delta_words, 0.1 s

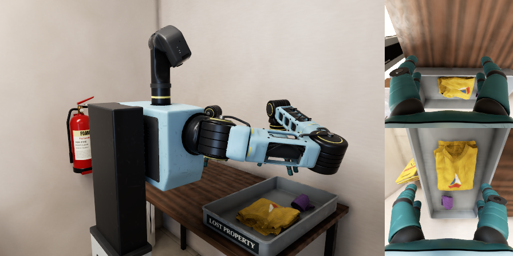R 323 327 955, 5 100 3, -64 1 77, 112, tips 19 -66 131, 19 66 131, -19 66 131, -19 -66 131. L 96 370 1158, 2 100 -3, 77 0 64, 112, tips 18 66 131, 19 -66 131, -19 -66 131, -19 66 131. Base. Camera 562, 0 18 98, 100 0 0

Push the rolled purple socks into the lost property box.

R left 25 up 6 near 17 tipnear 1 tipleft 2t500500500i500500500m500500500r500500500 L right 0 tipaway 0t500500500i500500500m500500500r500500500 B500500500
